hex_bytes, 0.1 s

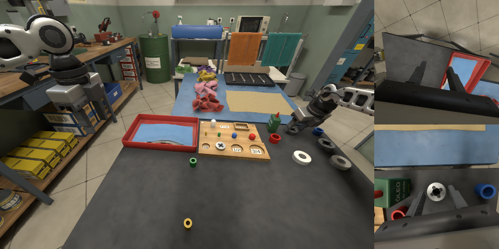R 473 409 477, -3 96 29, 99 0 10, 57. L -253 245 311, 1 100 0, 10 0 99, 50. Base. Head 0 39. Camera 437, 0 63 78, 100 0 0

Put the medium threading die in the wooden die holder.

8058018198008008007B78008008008008008008AC800800800800800
